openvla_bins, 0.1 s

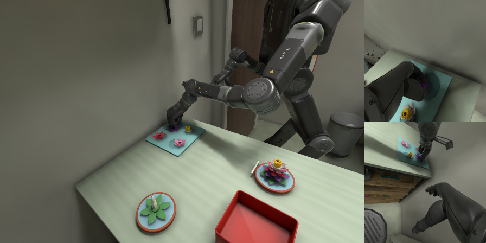R 226 -163 972, 9 84 53, -95 23 -20, 96, tips 15 -12 123, 21 106 124, 4 106 125, -13 107 122, -28 104 102. L -36 10 873, 4 75 66, 95 -23 20, 4, tips 15 -33 123, 16 -60 124, 6 -43 74, -10 -40 65, -21 -39 59. Base. Camera 492, -10 -84 -53

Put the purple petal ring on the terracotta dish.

128 128 128 128 128 128 255 128 128 128 128 128 128 128 128 128 128 128 128 128 128 128 128 128 128 128 128 128 24 128 128 128 128 128 128 128 128 128 128 128 128 128 128 128 128 128 128
